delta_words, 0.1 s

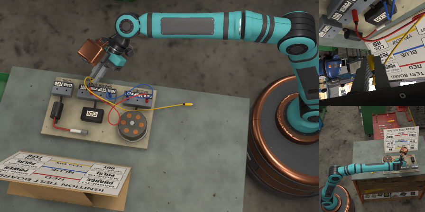R -210 1261 637, -56 57 -60, 73 0 -68, 10. Base. Camera 1436, 1 92 39, 100 -1 0

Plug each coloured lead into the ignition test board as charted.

R left 48 down 49 away 10 tipnear 6 ccw 11 tipleft 5 close 10 B500500500
